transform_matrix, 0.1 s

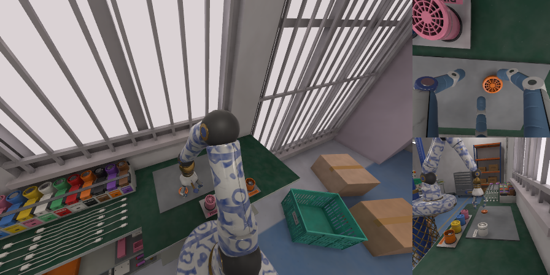R 434 25 833, -1 0 -100, 44 90 0, 64, tips 0 -41 146, 34 20 146, -34 20 146. Base. Camera 18 115 1549, 70 -32 -63, -42 -91 0
matrix: -0.898 0.440 -0.010 0.434 0.440 0.898 0.001 0.025 0.009 -0.003 -1.000 0.833; gripper: 0.064; thumb: 0.000 -0.041 0.146; index: 0.034 0.020 0.146; middle: -0.034 0.020 0.146
base: 0.000 0.000 0.000

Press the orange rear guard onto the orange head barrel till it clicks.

matrix: -0.875 0.483 -0.001 0.462 0.483 0.875 -0.001 0.049 0.000 -0.002 -1.000 0.820; index: 0.035 0.020 0.146
